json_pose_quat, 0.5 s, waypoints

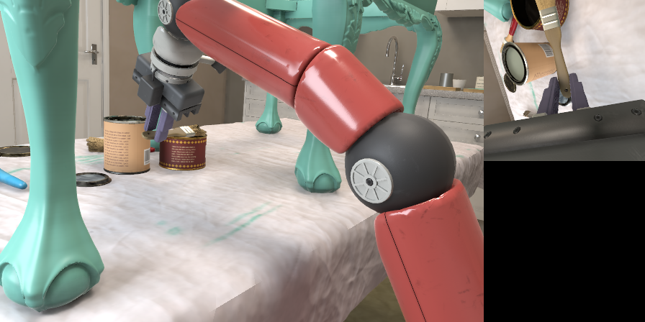R 545 -320 99, 33 -47 -82, -77 37 -52, 18. Camera 327 387 209, 10 -97 -21, -99 -11 6
{"arm": {"position": [0.545, -0.320, 0.099], "rotation": [0.027, -0.473, 0.827, -0.302], "gripper": 0.018}}

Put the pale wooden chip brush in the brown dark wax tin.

{"arm": {"position": [0.562, -0.360, 0.130], "rotation": [0.185, -0.459, 0.791, -0.361], "gripper": 0.010}}
